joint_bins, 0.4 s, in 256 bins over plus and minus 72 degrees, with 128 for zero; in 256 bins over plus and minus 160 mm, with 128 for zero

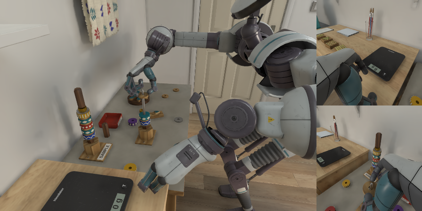R joints 121 29 -80 119 64 -64 86, 624 179 228, -18 45 -88, 95 32 -3, 22, tips 24 28 134, 26 86 136, 9 55 81. L joints 96 114 -69 131 60 -45 96, 545 557 183, 37 -33 -87, -66 -75 1, 36, tips 23 -19 141, 23 -97 143, 8 -54 93. Torso joints 333. Camera 516 907 605, 5 -86 -50, -100 -5 -2

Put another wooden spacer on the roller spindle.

120 129 124 129 117 132 129 14 128 128 128 128 128 128 128 128 128 128 128 128 128 128 128 128 77 128 128 128 128 128 128 128 128 128 128
